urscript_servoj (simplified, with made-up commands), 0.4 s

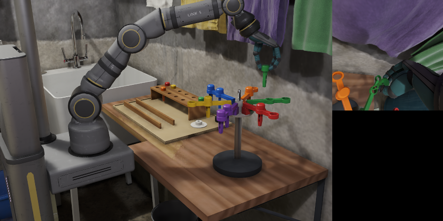R joints 24 32 -14 48 5 64 4, 549 -295 329, 0 1 -100, 78 -62 -1, 17, tips 13 24 104, 17 54 105, 3 53 105. Torso joints 502. Base. Camera -302 -1188 632, 45 82 -34, 87 -49 -3
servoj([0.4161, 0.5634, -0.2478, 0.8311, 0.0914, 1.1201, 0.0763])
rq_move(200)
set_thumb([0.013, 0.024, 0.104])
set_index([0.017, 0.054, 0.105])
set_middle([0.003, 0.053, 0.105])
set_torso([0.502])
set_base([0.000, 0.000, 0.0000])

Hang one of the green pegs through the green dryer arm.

servoj([0.4667, 0.6174, -0.2497, 0.8063, 0.1121, 1.0802, 0.0527])
rq_move(247)
set_thumb([0.015, 0.043, 0.097])
set_index([0.017, 0.040, 0.101])
set_middle([0.004, 0.047, 0.103])
